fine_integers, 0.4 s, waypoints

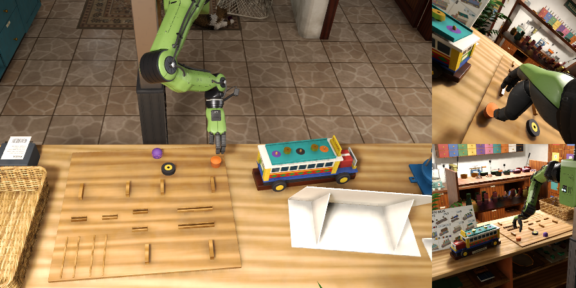R 145 -458 116, 2 -12 -99, -3 -99 11, 53, tips 15 13 124, 24 81 125, 6 80 125, -10 40 66. Base. Camera 1 -1477 1172, 9 69 -72, 100 -8 4
14533,-45795,11570,30259,-372,296,5263,1522,1288,12422,2361,8052,12536,640,8050,12526,-980,4032,6587,0,0,0

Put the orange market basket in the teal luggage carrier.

13619,-46105,3421,31396,-719,30,5270,1530,1266,12422,2358,8070,12537,633,8040,12521,-980,4056,6534,5,-1,3
